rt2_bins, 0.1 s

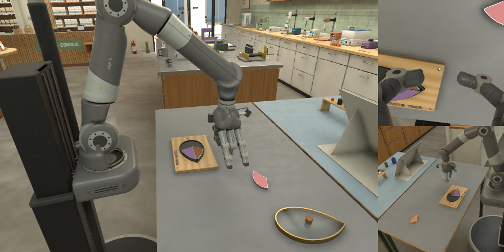R 488 -28 84, -3 0 -100, 0 -100 0, 48, tips 0 -37 158, 30 125 156, 0 34 161, -30 125 156. Base. Camera 166 -755 570, 23 87 -44, 96 -27 -3

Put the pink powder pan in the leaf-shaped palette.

0 134 119 128 128 128 99 173 128 128 128 128 128 128 128 128 128 128 128 128 128 128 128
